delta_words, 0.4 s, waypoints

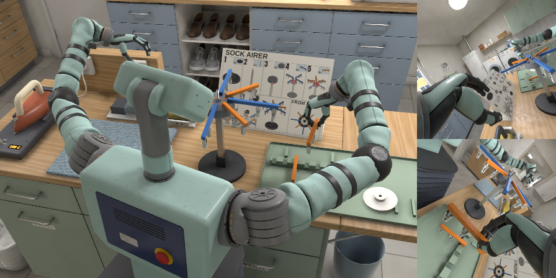R 280 781 995, 0 100 0, -94 0 35, 7, tips 13 30 104, 20 50 105, 5 49 105. L -282 664 1266, 49 84 -23, -87 43 -25, 48, tips 13 -9 104, 18 -70 105, 3 -70 105. Base. Camera 1879, -4 64 77, 100 7 0

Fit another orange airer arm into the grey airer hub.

R left 48 up 105 away 5 tipnear 1 cw 10 close 7t501518492i499492497m499491495 L right 0 open 1t500500500i500500500m500500500
